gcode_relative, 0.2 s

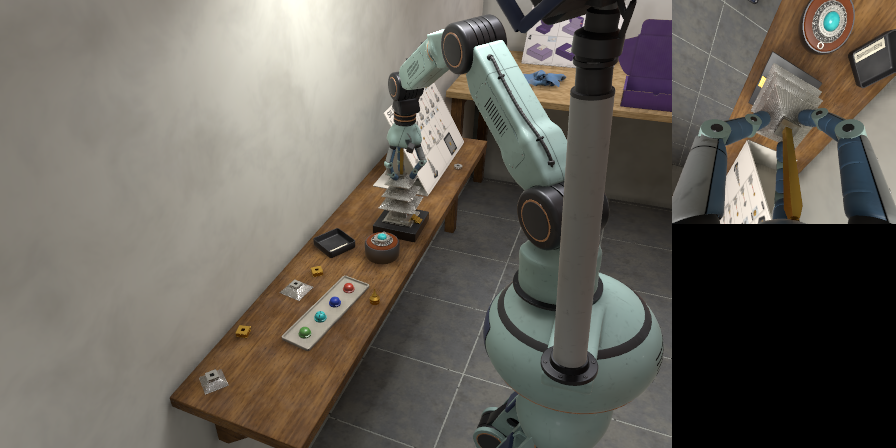R 436 -386 183, 1 2 -100, 100 2 1, 39, tips 0 -27 147, 24 13 147, -25 14 147. Base. Camera -67 991 961, 39 -74 -54, -90 -44 -5

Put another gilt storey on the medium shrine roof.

G91 G1 X0.0 Y0.0 Z0.0 A0.0 B0.0 C0.0 S38.5
M100 (index) -1.1 0.1 0.1
